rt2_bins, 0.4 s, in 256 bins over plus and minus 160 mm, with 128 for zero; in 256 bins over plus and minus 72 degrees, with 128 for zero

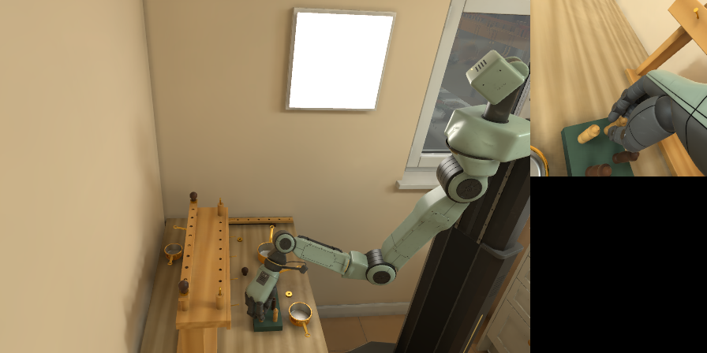R 606 -198 67, 0 0 -100, 91 41 0, 5, tips 20 45 148, 31 69 149, 8 70 150, -14 49 75. Base. Camera 1056 593 1147, -41 -76 -51, -89 45 5

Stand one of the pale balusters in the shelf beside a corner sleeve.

0 128 128 130 128 128 128 255 128 129 128 128 128 128 128 127 127 128 129 125 128 128 128
